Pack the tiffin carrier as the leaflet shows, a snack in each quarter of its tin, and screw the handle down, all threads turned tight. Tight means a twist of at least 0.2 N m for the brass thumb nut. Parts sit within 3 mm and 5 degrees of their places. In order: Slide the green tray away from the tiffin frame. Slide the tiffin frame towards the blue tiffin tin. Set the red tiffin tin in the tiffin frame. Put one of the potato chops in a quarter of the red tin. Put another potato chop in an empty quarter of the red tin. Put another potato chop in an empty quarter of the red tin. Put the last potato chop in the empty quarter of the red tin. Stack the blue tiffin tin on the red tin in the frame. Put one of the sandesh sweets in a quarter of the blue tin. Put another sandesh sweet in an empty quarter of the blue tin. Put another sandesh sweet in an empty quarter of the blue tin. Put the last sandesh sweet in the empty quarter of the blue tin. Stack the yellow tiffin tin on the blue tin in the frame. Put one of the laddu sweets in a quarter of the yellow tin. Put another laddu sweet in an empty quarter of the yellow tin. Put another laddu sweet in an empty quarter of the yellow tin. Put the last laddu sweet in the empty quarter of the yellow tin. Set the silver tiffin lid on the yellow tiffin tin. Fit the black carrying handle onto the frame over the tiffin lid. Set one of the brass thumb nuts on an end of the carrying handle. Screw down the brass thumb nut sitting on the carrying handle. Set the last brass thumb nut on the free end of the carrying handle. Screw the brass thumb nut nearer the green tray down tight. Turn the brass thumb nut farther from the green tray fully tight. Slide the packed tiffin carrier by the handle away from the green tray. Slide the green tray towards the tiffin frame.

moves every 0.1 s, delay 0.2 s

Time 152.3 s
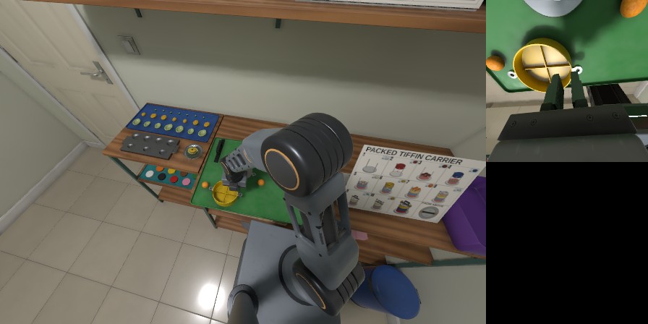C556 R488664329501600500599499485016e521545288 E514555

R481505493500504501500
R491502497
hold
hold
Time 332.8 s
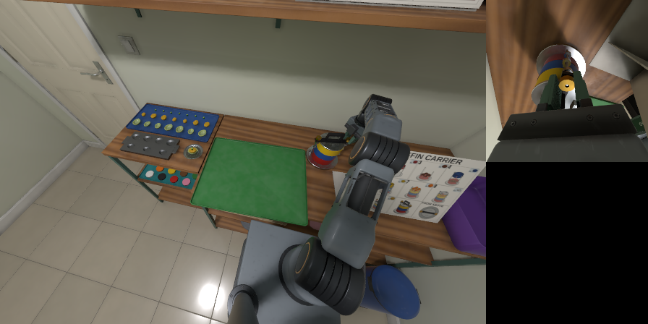C556 R627647387500600500538500407024e585581315 E514555

hold
R500500500500500500500
R500500500500502500500
R500500500500520500500
R500500500500540500500
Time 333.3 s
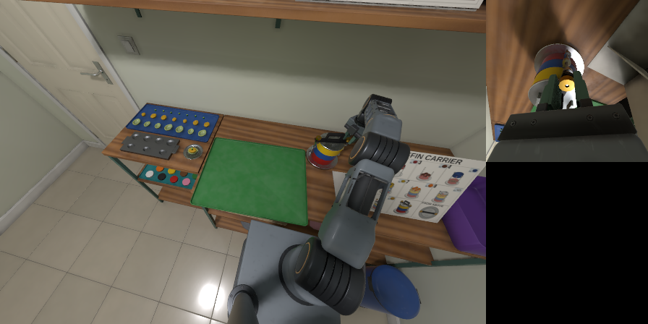C556 R627647387500600500546500411024e585581315 E514555

R500500500500547500500
R500500500500544500500
R500500500500537500500
R500500500501528500500
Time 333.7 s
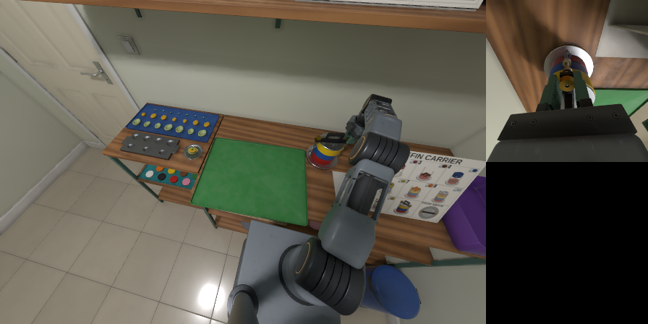C556 R627647387500600499494499400024e585581315 E514555

R500500500501517500500
hold
hold
R500500501500516500500
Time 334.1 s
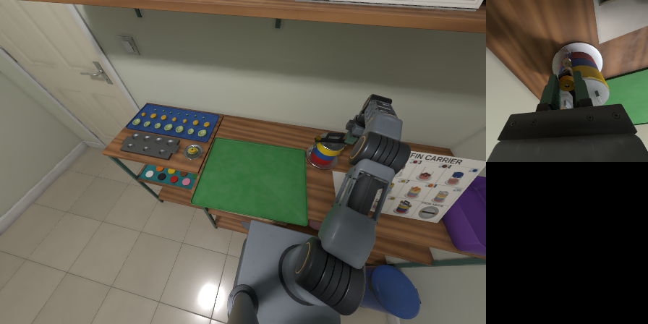C556 R627647387500600500461500408024e585581315 E514555

R500501501500531500500
R500501501500531500500
R500501501500524500500
R500501501500514500500
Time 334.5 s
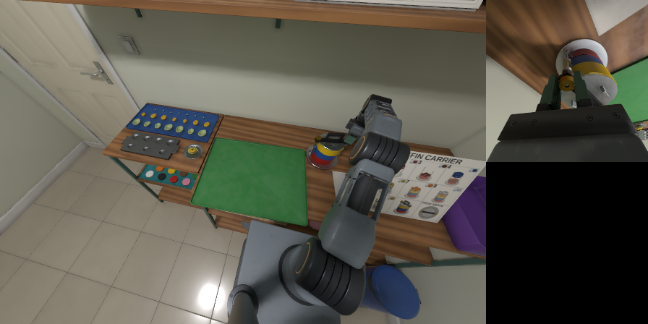C556 R627647387500600499438499422024e585581315 E514555

hold
R500501501501502500500
hold
hold
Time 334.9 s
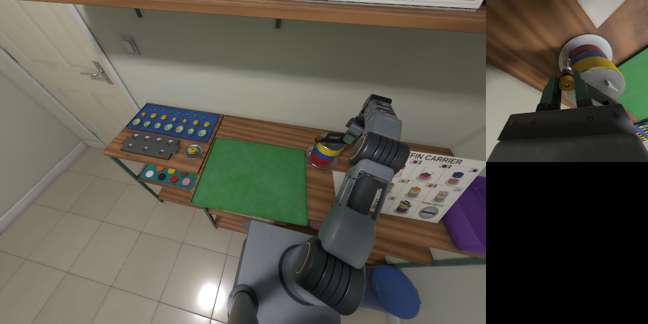C556 R627647387500600499426499433024e585581315 E514555

R501501501500501500510
R501501501500501500504
hold
hold
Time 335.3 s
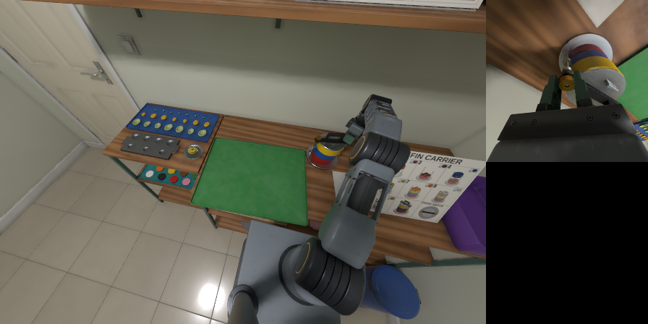C556 R627647387499600500426499433024e585581315 E514555

hold
hold
R500498500
R500489500
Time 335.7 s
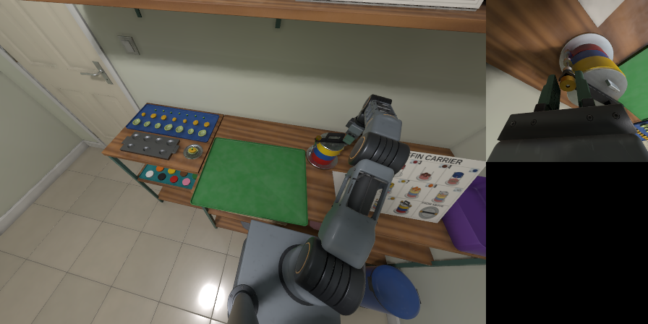C556 R627648387500600500425499434028e585581315 E514555

R499479499
R499470499501501500500
R497468499501502500540
R493477499503505500540
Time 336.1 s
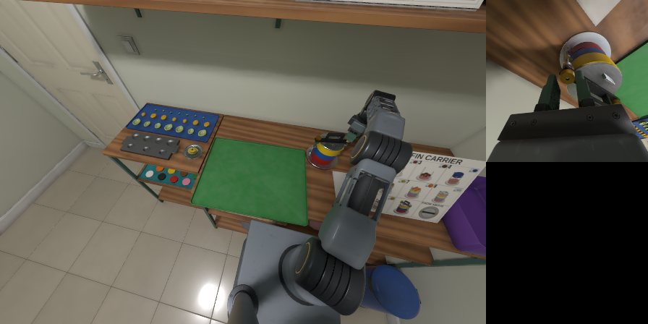C556 R627642387500600500425500434028e584579315 E514555

R488490498505509500540
R487497498508515501540
R486499499511521504540
R481499499516529506540
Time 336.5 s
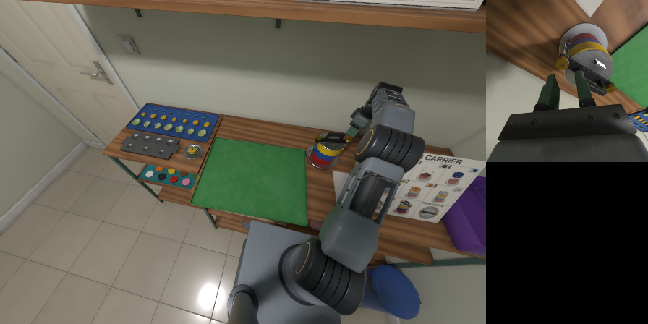C556 R623634386500600506419503442034e582571311 E514555

R476498498519534507540
R475496496518532506500
R478497496514526505500
R484499498510519504500
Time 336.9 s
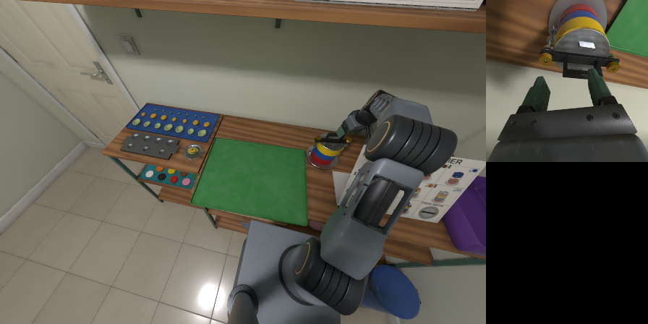C556 R615633386499596529402505483070e577557303 E514555

R489500499507513503500
R494500499504506502500
hold
R501500500500500500500
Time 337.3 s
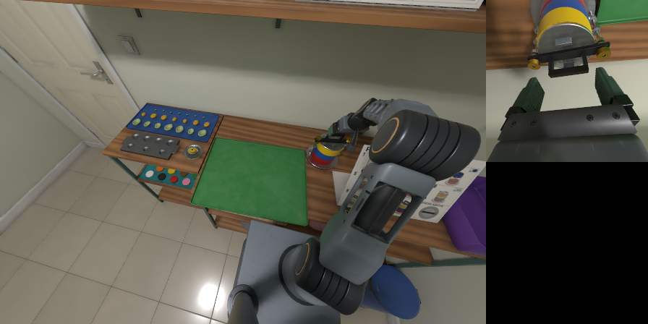C556 R609633384504591542400500509088e571549296 E514555

hold
R500500500
hold
hold
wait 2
